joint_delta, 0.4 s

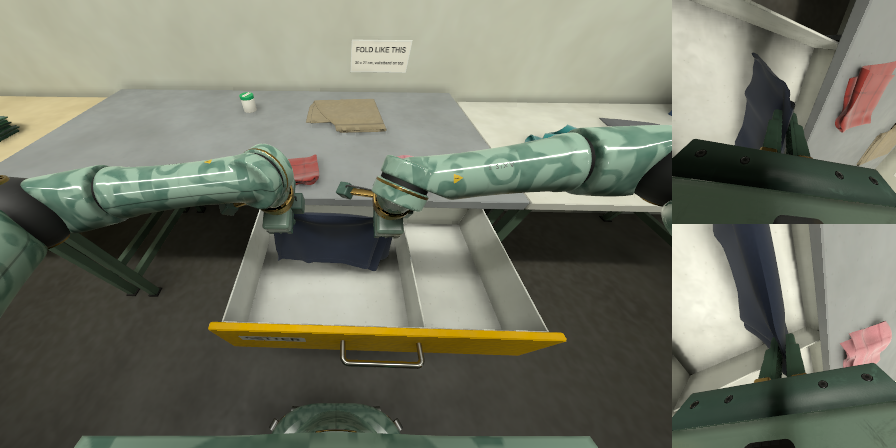R joints 106 30 -106 115 -146 90 -24, 522 -98 879, 43 0 -90, 90 -2 43, 7. L joints 90 33 -87 114 88 -104 23, 530 107 881, 42 -1 -91, 91 -1 42, 8. Torso joints 247. Base. Head 0 50. Camera 183 0 1276, 64 0 -77, 0 -100 0

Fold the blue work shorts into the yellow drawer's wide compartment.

R500500500500499500500497 L500500500501500499501497 B500500500
